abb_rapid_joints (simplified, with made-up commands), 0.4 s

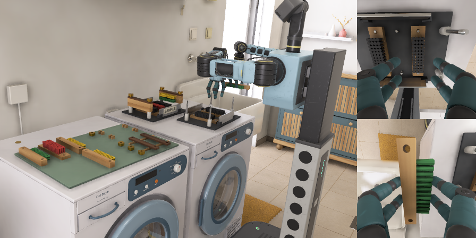R joints 83 64 -75 106 -91 99 127, 462 -298 1000, 0 0 -100, -6 100 0, 44, tips 19 -29 130, 19 30 131, -19 30 131, -19 -30 131. L joints 88 4 -85 79 -93 94 -14, 457 -60 976, 0 0 -100, 3 -100 0, 55, tips 18 36 131, 19 -35 131, -19 -35 131, -19 35 131. Torso joints 699. Base. Camera -484 1550 1420, 56 -77 -30, -79 -61 6
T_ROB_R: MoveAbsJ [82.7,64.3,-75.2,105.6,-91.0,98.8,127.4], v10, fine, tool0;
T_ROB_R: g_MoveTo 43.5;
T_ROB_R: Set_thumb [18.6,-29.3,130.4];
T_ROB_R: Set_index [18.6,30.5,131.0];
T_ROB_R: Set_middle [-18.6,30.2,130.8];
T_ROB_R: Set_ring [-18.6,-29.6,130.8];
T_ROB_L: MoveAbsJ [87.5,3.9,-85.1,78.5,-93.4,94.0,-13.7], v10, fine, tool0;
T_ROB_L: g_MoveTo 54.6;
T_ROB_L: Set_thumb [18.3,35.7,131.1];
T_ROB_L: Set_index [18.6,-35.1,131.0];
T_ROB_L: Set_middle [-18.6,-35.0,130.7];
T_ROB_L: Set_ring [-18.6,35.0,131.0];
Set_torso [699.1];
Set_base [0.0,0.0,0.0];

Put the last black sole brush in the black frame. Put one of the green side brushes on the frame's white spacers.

T_ROB_R: MoveAbsJ [82.8,59.2,-75.2,106.7,-91.1,99.4,133.5], v80, fine, tool0;
T_ROB_R: g_MoveTo 28.5;
T_ROB_R: Set_thumb [18.6,-9.6,124.8];
T_ROB_R: Set_index [18.6,-2.7,118.3];
T_ROB_R: Set_middle [-18.6,-2.6,117.9];
T_ROB_R: Set_ring [-18.6,2.5,119.1];
T_ROB_L: MoveAbsJ [89.1,16.8,-83.2,81.7,-91.8,96.1,-22.5], v200, fine, tool0;
T_ROB_L: g_MoveTo 56.1;
T_ROB_L: Set_thumb [18.3,36.3,131.1];
T_ROB_L: Set_index [18.6,-36.2,131.0];
T_ROB_L: Set_middle [-18.6,-36.1,130.7];
T_ROB_L: Set_ring [-18.6,36.1,131.0];
